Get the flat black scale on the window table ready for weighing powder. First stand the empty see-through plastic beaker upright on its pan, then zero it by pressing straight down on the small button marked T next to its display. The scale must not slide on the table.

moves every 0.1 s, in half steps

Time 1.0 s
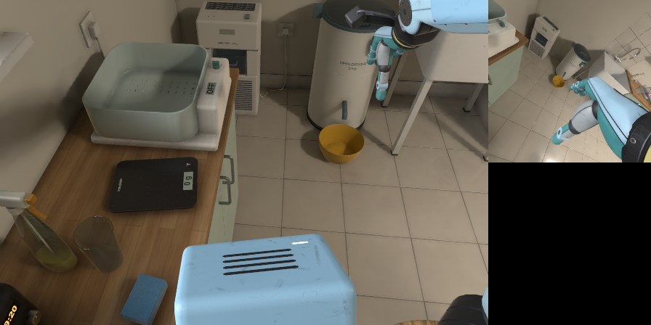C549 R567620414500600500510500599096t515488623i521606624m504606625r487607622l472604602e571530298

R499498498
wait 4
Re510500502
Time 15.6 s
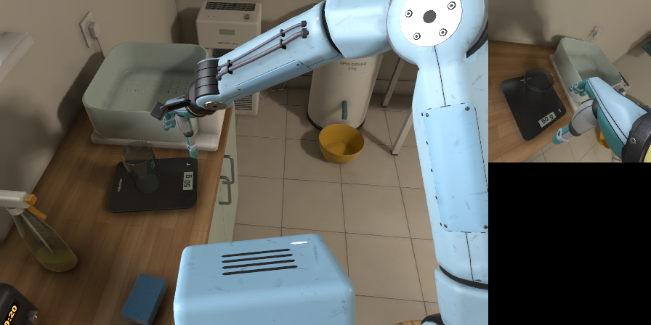C549 R464658409493600495441500581096t515489623i521602625m504605626r487606622l472603603e556555351

R565502504510500485500
R540500504506500490500e512490489
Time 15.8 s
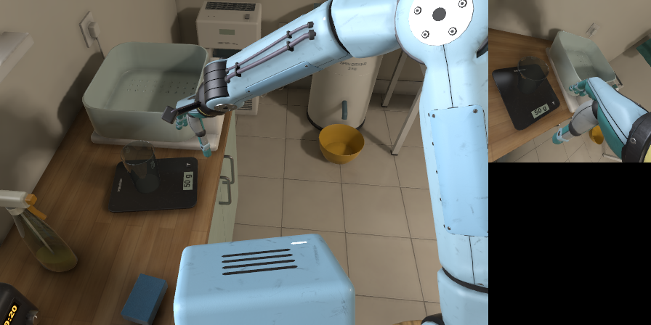C549 R470658409498600499441500581096t515489623i521602625m504605626r487606622l472603603e557552348

hold
hold
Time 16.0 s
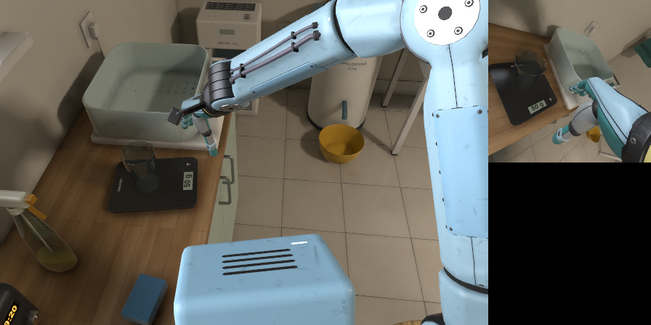C549 R472658410499600500441500581096t515489623i521603625m504605626r487606622l472603603e557552348

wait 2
R501498497
hold
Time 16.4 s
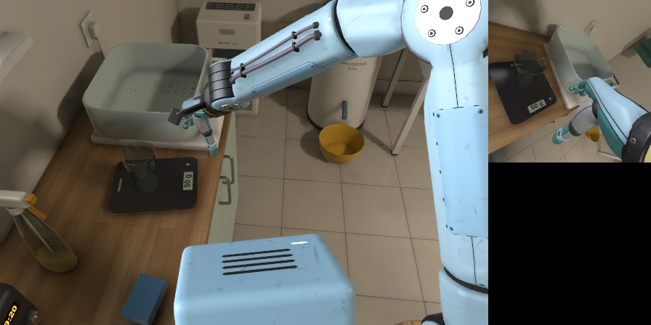C549 R472658410500600500441500581096t515489623i521603625m504605626r487606622l472603603e558552348

Rt516507502i501509497m500503500r500501500
Rt547537497i502520491m500517497r499508497l499502499
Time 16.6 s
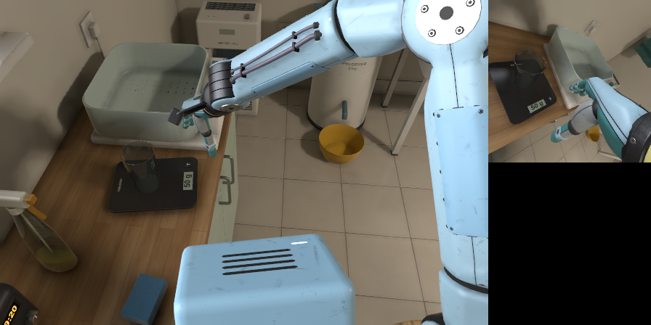C549 R473658410500600500441500581096t525492625i522607624m504607626r487607622l472604603e558552348

Rt559567480i504532480m500531490r498517493l496506496
Rt538587460i504530477m501538481r497526487l492513490
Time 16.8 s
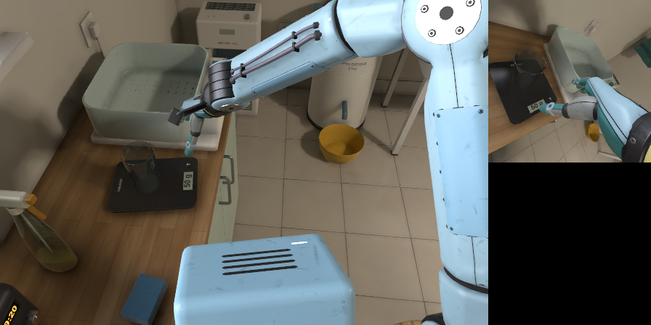C549 R473658410500600500441500581085t562522620i523622617m504623622r486615619l470605602e558552348

Rt497580455i503522481m501525485r496530480l491516485
Ri502511488m500512491l493513487
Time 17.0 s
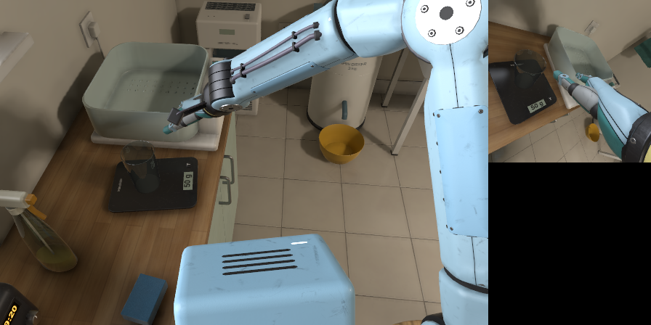C549 R472658410500600500441500581046t578581587i525638604m504646609r484635608l465615595e558552348

Rt482520489i501503497m500507493r499506494l496506493
Rt490505500i501499501m500496503r500498502l498503496
